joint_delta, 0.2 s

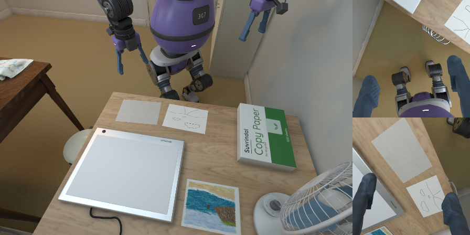R joints 15 114 -31 120 106 -66 15, 326 -492 887, 2 2 -100, -2 100 2, 97. L joints 100 -3 -87 61 97 -97 65, 527 -57 978, 0 0 -100, 0 -100 0, 100. Torso joints 153. Camera 891 -687 1298, -49 36 -80, 58 82 1

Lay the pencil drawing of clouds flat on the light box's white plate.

R458411507494429553498500
